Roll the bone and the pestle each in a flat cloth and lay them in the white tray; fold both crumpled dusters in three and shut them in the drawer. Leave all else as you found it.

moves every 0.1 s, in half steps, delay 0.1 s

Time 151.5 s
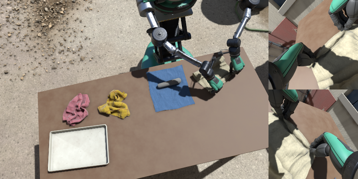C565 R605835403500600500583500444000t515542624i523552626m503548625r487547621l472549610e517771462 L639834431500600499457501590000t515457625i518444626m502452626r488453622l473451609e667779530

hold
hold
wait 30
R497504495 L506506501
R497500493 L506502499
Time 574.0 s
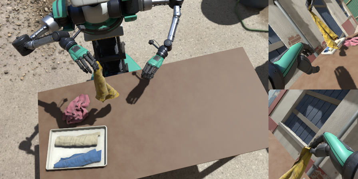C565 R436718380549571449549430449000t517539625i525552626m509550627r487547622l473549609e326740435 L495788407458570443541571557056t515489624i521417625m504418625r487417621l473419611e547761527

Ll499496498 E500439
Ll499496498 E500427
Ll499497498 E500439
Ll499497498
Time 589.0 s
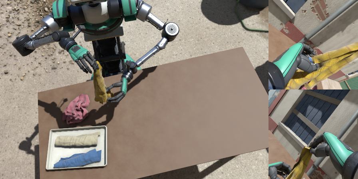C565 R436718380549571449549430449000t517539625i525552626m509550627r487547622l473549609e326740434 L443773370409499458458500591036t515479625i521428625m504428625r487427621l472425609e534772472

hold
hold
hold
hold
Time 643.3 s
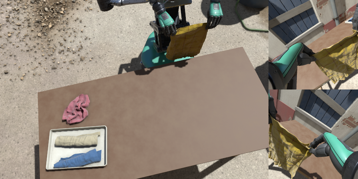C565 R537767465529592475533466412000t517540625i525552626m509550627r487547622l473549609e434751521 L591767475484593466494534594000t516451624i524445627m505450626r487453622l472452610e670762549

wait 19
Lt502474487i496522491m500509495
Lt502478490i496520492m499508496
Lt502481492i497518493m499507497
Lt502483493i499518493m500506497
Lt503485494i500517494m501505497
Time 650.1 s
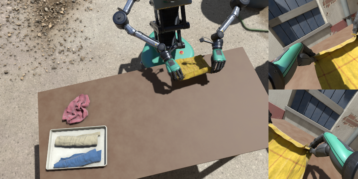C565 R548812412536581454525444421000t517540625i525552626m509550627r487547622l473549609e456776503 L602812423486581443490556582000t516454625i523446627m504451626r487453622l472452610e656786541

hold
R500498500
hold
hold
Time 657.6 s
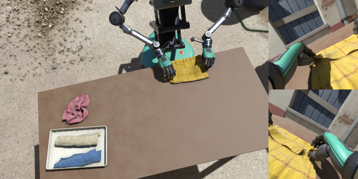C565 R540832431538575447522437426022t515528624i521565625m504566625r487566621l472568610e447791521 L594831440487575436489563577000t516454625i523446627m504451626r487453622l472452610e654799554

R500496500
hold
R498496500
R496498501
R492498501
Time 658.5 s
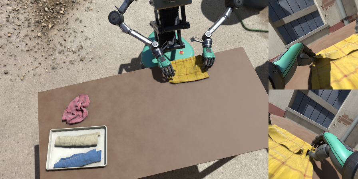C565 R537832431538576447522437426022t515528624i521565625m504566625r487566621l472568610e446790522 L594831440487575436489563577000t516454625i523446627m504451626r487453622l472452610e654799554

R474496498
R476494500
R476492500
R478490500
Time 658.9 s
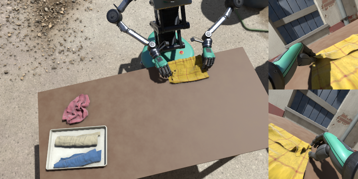C565 R532831430538575447522437426022t515528624i521565625m504566625r487566621l472568610e443788524 L594831440487575436489563577000t516454625i523446627m504451626r487453622l472452610e654799554

R482490501
R488492502
R490496500
hold
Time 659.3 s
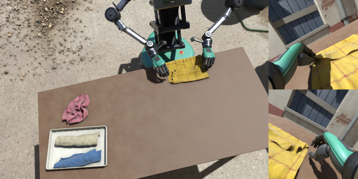C565 R528829431538575447522437426022t515528624i521565625m504566625r487566621l472568610e440786525 L594831440487575436489563577000t516454625i523446627m504451626r487453622l472452610e654799554

R498498500
hold
hold
hold
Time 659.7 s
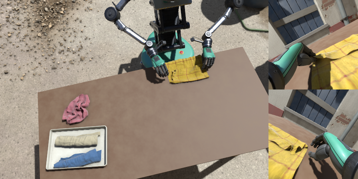C565 R528829431538575447522437426022t515528624i521565625m504566625r487566621l472568610e440785525 L594831440487575436489563577000t516454625i523446627m504451626r487453622l472452610e654799554

Lt501488496l500499500
Lt500496498i498507497m500498498r500495500l499495500
Lt500509500i498494500m500490500r500488500l498484501
Lt500515500i499490499m500486500r500484501l499483501
Lt500519500i498488499m500488499r501490500l501489500
Li499493499m500492500r500492500l501495499
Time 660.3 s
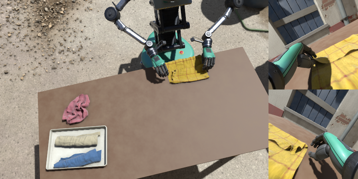C565 R528829431538575447522437426022t515528624i521565625m504566625r487566621l472568610e440785525 L594831440487575436489563577009t516463624i522439626m504440626r487440622l471436611e654799554

Lt500506500l501497499
Lt500501500l501498499
Li500501500
hold
hold
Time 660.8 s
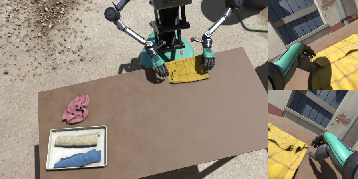C565 R528829431538575447522437426022t515528624i521565625m504566625r487566621l472568610e440785525 L594831440487575436489563577022t515472624i521435625m504434626r487434622l472432609e654799554

L500498500
L500496500
hold
L500496502
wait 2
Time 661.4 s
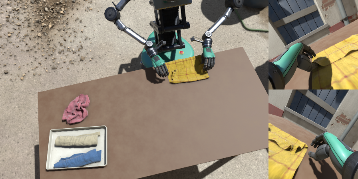C565 R528829431538575447522437426022t515528624i521565625m504566625r487566621l472568610e440785525 L594831440487575436489563577022t515472624i521435625m504434626r487434622l472432609e654799554

L502498500
L506498501
L512498504
L515498507
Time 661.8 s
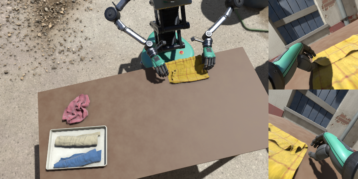C565 R528829431538575447522437426022t515528624i521565625m504566625r487566621l472568610e440785525 L595830441487575436489563577022t515472624i521435625m504434626r487434622l472432609e655799554

L519498507
L521498507
L521496507
L523494508e517484509
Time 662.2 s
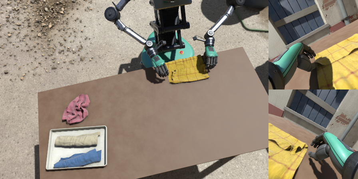C565 R528829431538575447522437426022t515528624i521565625m504566625r487566621l472568610e440785525 L598830442486575436489563577022t515472624i521435625m504434626r487434622l472432609e657798556

L521492509
L519490509
L515490508
L513490506
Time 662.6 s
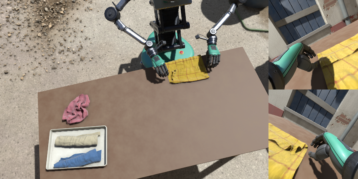C565 R528829431538575447522437426022t515528624i521565625m504566625r487566621l472568610e440785525 L603829444487575436489563577022t515472624i521435625m504434626r487434622l472432609e660795558

L509492506
L506494503
hold
hold
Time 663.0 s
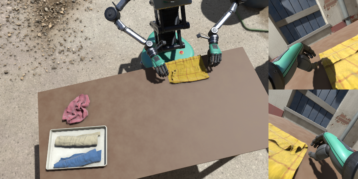C565 R528829431538575447522437426022t515528624i521565625m504566625r487566621l472568610e440785525 L604827445487575436489563577022t515472624i521435625m504434626r487434622l472432609e662793560

hold
R502498502 L496498499
R507494505 L492496499
R515488510 L483494495
R522484514 L475492494
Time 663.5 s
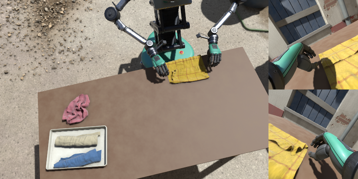C565 R528828431538575447522437426022t515528624i521565625m504566625r487566621l472568610e440785525 L603827444486575436489563577022t515472624i521435625m504434626r487434622l472432609e661794559

R529486519 L467492493
R535490522e508500489 L461494492
R539496521 L459500491
R538500518 L461506492
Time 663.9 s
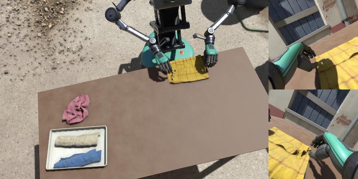C565 R534826435538575447522437426022t515528624i521565625m504566625r487566621l472568610e441785524 L596826443487575436489563577022t515472624i521435625m504434626r487434622l472432609e658796556

R532510515 L467510493e479514480
R524514512 L475512494e484510485
R515518507 L484512497
R510516504 L488512500
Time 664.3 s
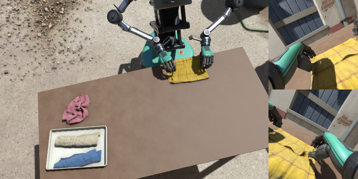C565 R540828438538575447522437426022t515528624i521565625m504566625r487566621l472568610e444788522 L590828441487575436489563577022t515472624i521435625m504434626r487434622l472432609e654799552

R504512501 L496510499
R502506500 L498506500
R500504500
hold
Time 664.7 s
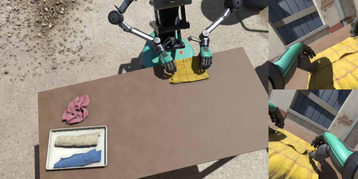C565 R541830438538575447522437426022t515528624i521565625m504566625r487566621l472568610e445790522 L589830441487575436489563577022t515472624i521435625m504434626r487434622l472432609e652800552

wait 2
L498500500
R500504500 L498504500
R502506500 L500504500
R502508502 L502504500
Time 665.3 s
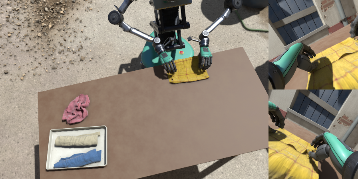C565 R541830438538575447522437426022t515528624i521565625m504566625r487566621l472568610e445790523 L589830441487575436489563577022t515472624i521435625m504434626r487434622l472432609e652800552

R500506502 L502502500
R500504500 L500504500
hold
R500500500
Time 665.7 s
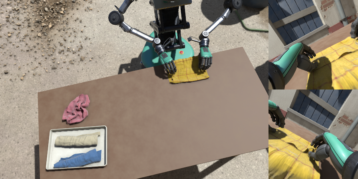C565 R541832438538575447522437426022t515528624i521565625m504566625r487566621l472568610e446791523 L589831441487575436489563577022t515472624i521435625m504434626r487434622l472432609e652801552

R498500500
R496502499 L500500502
R492502497
R489502494 L500502500
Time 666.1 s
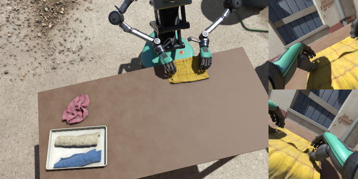C565 R541832438538575447522437426022t515528624i521565625m504566625r487566621l472568610e446791523 L589831441486575436489563577022t515472624i521435625m504434626r487434622l472432609e652801552

R487502494
R485502493
R483502493
R483504491 L500502500
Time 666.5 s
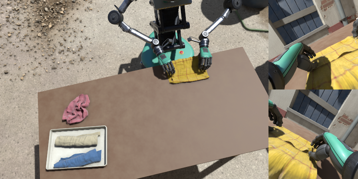C565 R538833436538575447522437426022t515528624i521565625m504566625r487566621l472568610e445791524 L589831441486575436489563577022t515472624i521435625m504434626r487434622l472432609e652801552

R483504491 Lt499500500
R483502491
R485502493
R487504494t499498500 L500502500
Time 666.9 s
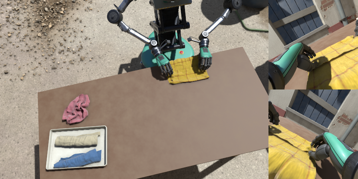C565 R535833435538575447522437426021t516530624i521565625m504566625r487566621l472568610e444790524 L589831441486575436489563577021t515471624i521435625m504434626r487434622l472432609e652801552

R491504494t498497500
hold
Rt497495501 Lt499502501
hold
Rt496494501 Lt499503501
hold
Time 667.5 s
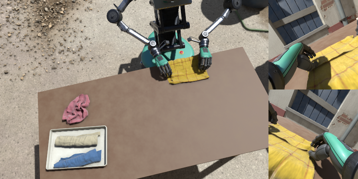C565 R534833434539575447522437426020t516530624i521565625m504566625r487566621l472568610e443790525 L589832441486575436489563577020t515470625i521435625m504434626r487434622l472432609e652801552

hold
Rt496493502 Lt499504500
hold
Rt496488501i500504500m500504500r500504500l500504500 Lt498507500i500497500m500498500r500497500l500497500
R498500500t496481500i500510500m500509500r500510500l500510500 L500498500t498513500i500492500m500492500r500492500l500492500
R498496500t495475499i500512500m500512500r501511500l500512500 L500494500t498520500i500487500m500488500r500490500l500487500
R498492502t496474499r500509500 L500488502t498521500r500490500l500490500
R497488506t496476499 L499486506500500498500t498519500
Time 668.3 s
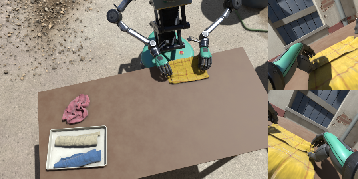C565 R534832434539575447522436426036t515523624i521574625m504574625r487574622l472577610e443789525 L589831441486575436489564576034t516477624i521427626m504427626r487427622l472424609e652801552

R496482512t496480500r500502500 L498482512498500498500t498516500
R497480518496500501500 L497478520496502497500
R497478530492498501500t497491500 L496478536494502497500
R495480544490496500500t499498500 L494480552491504494500t499497500
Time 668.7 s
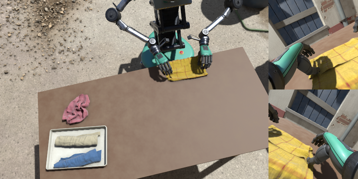C565 R533829436538575446522436426059t513504624i521578625m504579625r487579622l472581610e441787526 L589827443487575435490564576058t515495624i521421625m504422626r487421622l472419609e653800553

R493482554488496502500t501506500 L491484565489504492500t500490501e522492538
R493486558486496502500t503513501 L493486570487504492500t501489501e524490540
R492490560486496502500t503512500 L492490572487506492500t501493500
R492498562486494502500t502508500 L491498569487506492500
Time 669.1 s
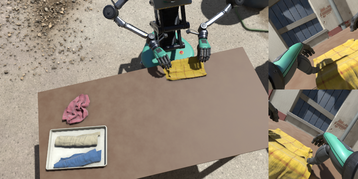C565 R532825445539571441524430432057t513507624i521578625m504579625r488579622l472581610e436785532 L587824455489571430495570571051t514488625i521421625m504422626r487421622l472419609e658799560

R492506562484492501500t501504500e479484527 L489508569487508492500
R490516561483492503500 L487516567487508492500
R488524559483492503500 L488526561487508492500
R490532551486494502500 L490532551487506492500
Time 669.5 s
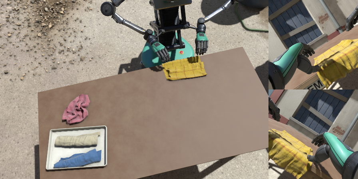C565 R530826458540565435529424442048t514515624i521578625m504579625r488579622l472581610e432782537 L585825469489565424503576565048t515485624i521421625m504422626r487421622l472419609e661798569

R492540537488496500500 L494540538489504494500
R496542526490496498500 L496542526490504496500
R497542516492498497500 L495542515492502499500
R499534508 L497536508494500501500e492510499
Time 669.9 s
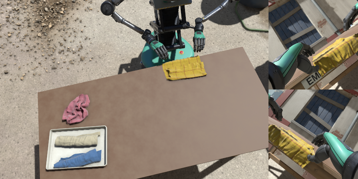C565 R528833466542559431531419450048t515515624i521578625m504579625r488579622l472581610e432784541 L584832477489559420508581558048t515485624i521421625m504422626r487421622l472419609e660799575

R499524504496500497500 L499524504
R500514502 L500514500
R500508502 L500508500500500500500
R500502500
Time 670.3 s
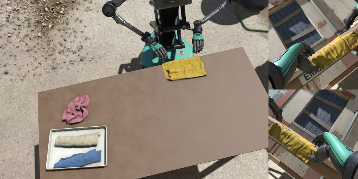C565 R528838467544556430529417453048t515515624i521578625m504579625r488579622l472581610e434787541 L583837478489556418508583556048t515485624i521421625m504422626r487421622l472419609e658801574

hold
hold
L500498500
R500492498 L500492500
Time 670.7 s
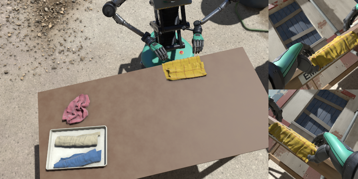C565 R528838467544556430530417453048t515515624i521578625m504579625r488579622l472581610e434788541 L583838478489556418508583556048t515485624i521421625m504422626r487421622l472419609e658801574

R500484498 L500484498
R501470494 L501470494
R502458490 L502458490
R507450481502500500500 L501450480502500500500
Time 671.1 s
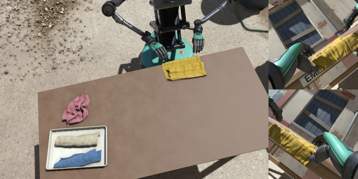C565 R528834466544556430530417452048t515515624i521578625m504579625r488579622l472581610e433786541 L583833477489556418508583556048t515485624i521421625m504422626r487421622l472419609e659801574

R513448472506502501500 L499448467504500501500
R522456455510502502500 L498456449508498501500
R528466440512502502500 L495468430510498504500
R532478428512502502500e525520461 L495478418512496504500e483508444
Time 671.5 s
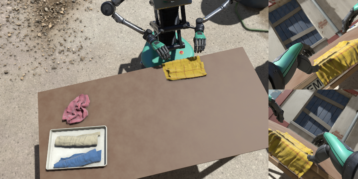C565 R531825459543560432530420448048t515515624i521578625m504579625r488579622l472581610e432784539 L583824470489559420507581559048t515485624i521421625m504422626r487421622l472419609e660799571

R534484427512504502500e532522455 L495484416512496504500
R532490426510502502500 L497490416510498502500
R529496432506502501500 L501496417508500501500
R525502435 L505502422
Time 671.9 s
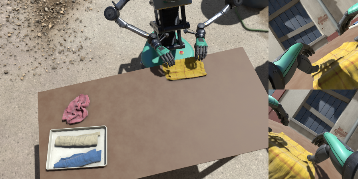C565 R538823445541565436530424442048t515515624i521578625m504579625r488579622l472581610e438788531 L583822453489565425504576565048t515485624i521421625m504422626r487421622l472419609e656801560

R524506439 L504508426
R521512447 L504514436e476504464
R515516458502500500500 L504516450e479502470
R508520473 L505518468
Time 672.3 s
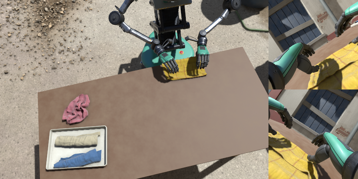C565 R543825433541565436529424441048t515515624i521578625m504579625r488579622l472581610e446793524 L584824438489566425504575566048t515485624i521421625m504422626r487421622l472419609e650802551

R505520485 L503518482
R503516494 L501514492
R501510496 L501510496
hold
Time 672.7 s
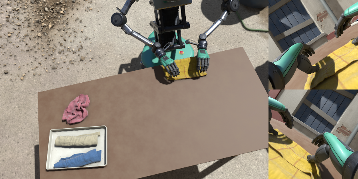C565 R544828430541566437530425441048t515515624i521578625m504579625r488579622l472581610e450796523 L584827435489566425504575566048t515485624i521421625m504422626r487421622l472419609e648803549

hold
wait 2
R500502500 L500502502
R500504500 L500504500
R500506500 L500504500
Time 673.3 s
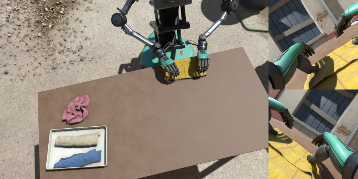C565 R544829429540566437530425441048t515515624i521578625m504579625r488579622l472581610e450796523 L584828435489566425504575566048t515485624i521421625m504422626r487421622l472419609e647803549

R500506500 L500504500
R500506500
hold
R500502500
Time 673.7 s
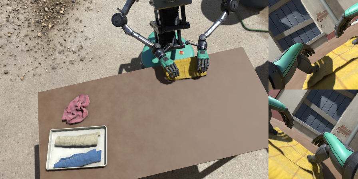C565 R544830429540566437529425441048t515515624i521578625m504579625r488579622l472581610e451797523 L584828435489566425504575566048t515485624i521421625m504422626r487421622l472419609e647803549

L500502500
hold
R500502500
R500502498t501499500 L500502498
R501502494 L501502496
R504502488 L501502492
R505500485t500498500 L502502488t500501501
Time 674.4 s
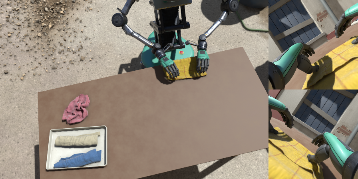C565 R544830429540566437529425441047t515517624i521578625m504579625r488579622l472581610e451797523 L584829434489566425504575566047t515484624i521421625m504422626r487421622l472419609e647804549

R505500481 L502500486
R506502479t499497500 L505500485t500502501
R506502479 L505502485t500503500
R505502481t499497500 L504502487
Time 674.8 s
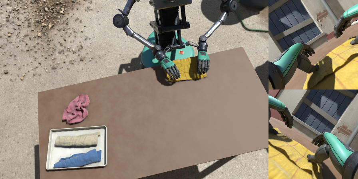C565 R545830426540566437529425441047t516517624i521578625m504579625r488579622l472581610e453798522 L585829432489566425504575566046t515483625i521421625m504422626r487421622l472419609e646804548

R505500481t499496500 L502502486t499504500
R505502481t499496501 L502502486
R505502481 L502502486t499504500
R505502483t499496501 L502502488
